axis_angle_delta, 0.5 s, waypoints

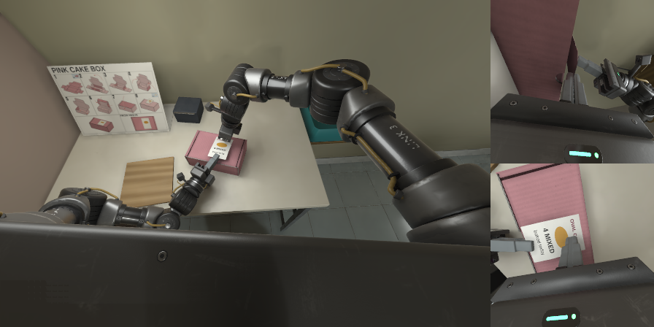R 563 110 111, 12 26 -96, 98 -18 7, 0. L 481 138 91, 90 -43 0, 0 0 100, 0. Base. Head 3 60. Camera 117 5 686, 50 2 -87, 5 -100 0

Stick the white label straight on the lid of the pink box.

right position: 0.2 0.4 -2.6; rotation: 0.31 -0.92 -0.22 0.5
left position: 0.0 -0.1 -0.2
base: 0.0 0.0 0.0
